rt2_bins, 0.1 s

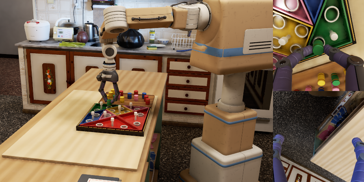R 400 -89 1172, 0 0 -100, 0 100 0, 126, tips 0 -74 146, 0 74 147. L 259 524 907, 0 0 -100, 84 55 0, 16, tips 0 16 146, 0 -17 146. Base. Camera -1087 1094 1430, 84 -45 -31, -46 -89 3

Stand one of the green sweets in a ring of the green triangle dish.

0 128 128 128 128 128 128 0 128 128 128 128 128 128 129 127 126 128 126 128 251 128 128 128 128 128 128 128 128 128
